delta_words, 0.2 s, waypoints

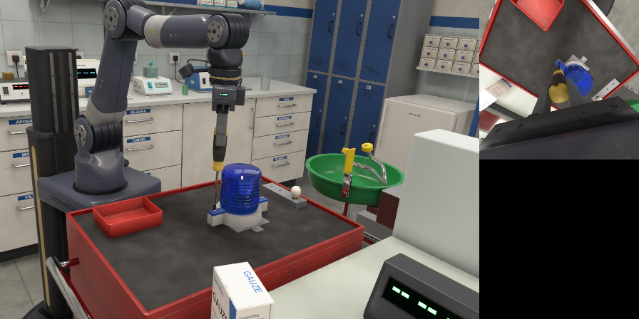R -24 252 871, -1 100 1, -5 -1 100, 31. Camera 1358, 2 33 95, 100 -7 0

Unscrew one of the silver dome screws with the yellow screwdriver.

R left 2 down 2 away 4 tipaway 1 ccw 53 close 9
